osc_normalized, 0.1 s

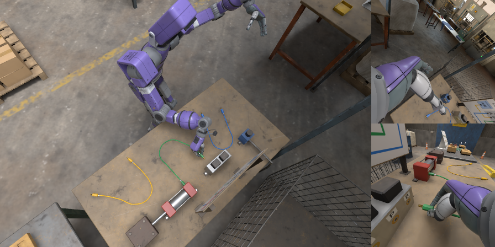R 567 -292 58, 44 -11 -89, -25 -97 0, 3, tips 16 34 124, 16 58 125, 7 45 62, -10 44 56. L 466 351 514, 43 -78 -45, -73 -60 33, 96, tips 15 12 123, 21 -106 124, 4 -106 125, -13 -107 122. Base. Camera 628 -703 1404, -17 36 -92, 83 56 6

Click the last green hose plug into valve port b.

[0.015, -0.009, -0.015, 0.001, -0.010, -0.040, 1.00, 0.000, 0.000, 0.000, 0.000, 0.000, 0.000, 0.000, 0.000, 0.000, 0.000, 0.000, 0.000, 0.000, 0.000, 0.000, 0.000, 0.000, 0.000, -1.00, 0.000, 0.000, 0.000, 0.000, 0.000, 0.000, 0.000, 0.000, 0.000, 0.000, 0.000, 0.000, 0.000, 0.000, 0.000]
